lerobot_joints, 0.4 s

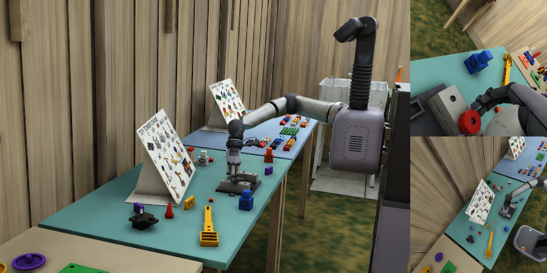R joints 96 35 71 93 -54 -51 -59, 463 13 55, 0 0 -100, -18 98 0, 37, tips 13 14 104, 20 64 105, 6 64 106, -8 34 55. Torso joints 659. Base. Camera 70 1680 651, 29 -93 -25, -95 -31 4
{"j1.pos": 96.1, "j2.pos": 35.3, "j3.pos": 71.1, "j4.pos": 93.4, "j5.pos": -53.7, "j6.pos": -50.8, "j7.pos": -59.2, "grip.pos": 46, "thumb_x.pos": 12.7, "thumb_y.pos": 14.4, "thumb_z.pos": 104.4, "index_x.pos": 20.0, "index_y.pos": 63.8, "index_z.pos": 105.5, "middle_x.pos": 5.7, "middle_y.pos": 64.1, "middle_z.pos": 105.7, "ring_x.pos": -8.2, "ring_y.pos": 33.9, "ring_z.pos": 55.3, "t1.pos": 659.4, "forward.pos": 0.0, "left.pos": 0.0, "turn_left.pos": 0.0}

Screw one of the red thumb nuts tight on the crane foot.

{"j1.pos": 95.2, "j2.pos": 34.4, "j3.pos": 72.2, "j4.pos": 91.6, "j5.pos": -52.1, "j6.pos": -53.6, "j7.pos": -63.5, "grip.pos": 46, "thumb_x.pos": 12.9, "thumb_y.pos": 14.5, "thumb_z.pos": 104.4, "index_x.pos": 20.0, "index_y.pos": 63.7, "index_z.pos": 105.5, "middle_x.pos": 4.9, "middle_y.pos": 63.8, "middle_z.pos": 105.2, "ring_x.pos": -8.2, "ring_y.pos": 33.9, "ring_z.pos": 55.4, "t1.pos": 659.4, "forward.pos": -0.2, "left.pos": 0.1, "turn_left.pos": 0.0}
